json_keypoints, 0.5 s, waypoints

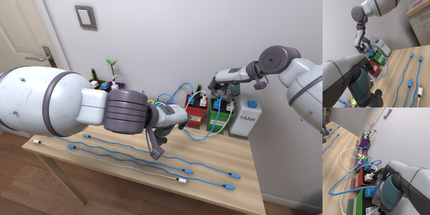R 914 -147 191, 15 1 -99, 47 88 8, 0, tips 23 45 133, 28 66 135, 9 55 79. L 675 12 170, 24 0 -97, -78 59 -20, 35, tips 23 -20 140, 23 -96 141, 9 -54 92. Base. Camera 334 -27 578, 74 18 -65, 25 -97 2
{"right": {"points": [895.0, -148.5, 309.1, 908.9, -156.0, 189.7, 918.3, -138.4, 191.4], "thumb": [22.9, 44.7, 132.8], "index": [27.6, 66.5, 134.9], "middle": [8.8, 55.5, 79.0]}, "left": {"points": [645.9, 12.2, 286.9, 653.4, 28.5, 165.1, 696.6, -3.9, 175.9], "thumb": [22.9, -19.8, 140.2], "index": [23.0, -96.4, 141.4], "middle": [8.8, -54.0, 92.5]}, "base": [0.0, 0.0, 0.000]}

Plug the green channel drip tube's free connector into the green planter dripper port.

{"right": {"points": [895.2, -148.7, 311.7, 909.5, -156.6, 192.4, 919.0, -139.1, 194.0], "thumb": [26.0, 59.8, 126.2], "index": [30.6, 52.9, 127.9], "middle": [8.8, 54.8, 79.7]}, "left": {"points": [646.5, 11.8, 286.6, 654.0, 28.1, 164.8, 697.1, -4.2, 175.6], "thumb": [22.9, -19.7, 140.2], "index": [23.0, -96.1, 141.4], "middle": [8.8, -54.0, 92.6]}, "base": [-0.1, 0.0, 0.000]}
